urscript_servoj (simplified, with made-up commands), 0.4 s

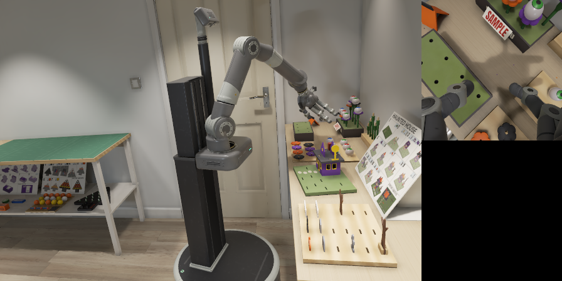R joints -51 22 8 104 -15 30 85, 414 550 143, 26 40 -88, 86 -50 3, 59, tips 0 -42 176, 30 124 157, 0 40 178, -30 124 157. Torso joints 659. Base. Camera 685 -1289 649, -45 84 -31, 89 43 -12
servoj([-0.8902, 0.3911, 0.1337, 1.8171, -0.2584, 0.5165, 1.4890])
rq_move(156)
set_thumb([0.000, -0.042, 0.176])
set_index([0.030, 0.124, 0.157])
set_middle([0.000, 0.040, 0.178])
set_ring([-0.030, 0.124, 0.157])
set_torso([0.659])
set_base([0.000, 0.000, 0.0000])

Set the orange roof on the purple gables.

servoj([-1.2359, 0.5525, -0.0883, 1.6080, -0.4338, 0.5617, 1.9356])
rq_move(155)
set_thumb([0.000, -0.043, 0.176])
set_index([0.030, 0.124, 0.158])
set_ring([-0.030, 0.125, 0.157])
set_base([0.000, 0.000, -0.0001])
